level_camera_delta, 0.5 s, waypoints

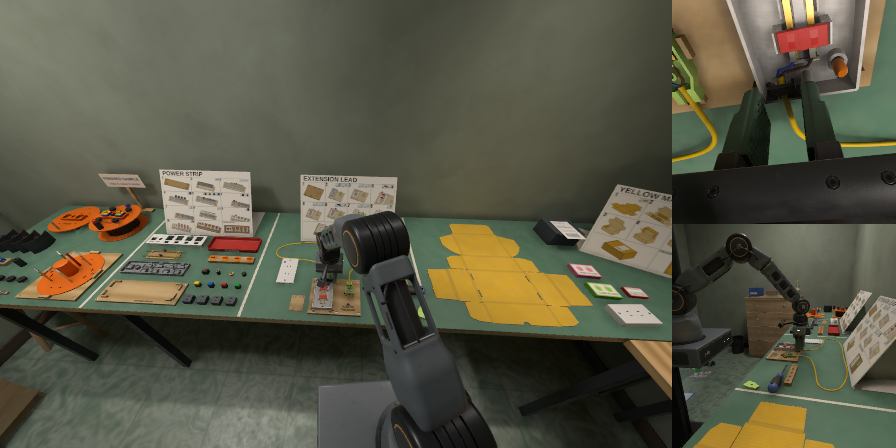R -23 704 513, 0 100 0, -100 0 5, 27. Base. Camera 745, 0 66 76, 100 0 0

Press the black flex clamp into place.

R500482507500500500499 B500500500
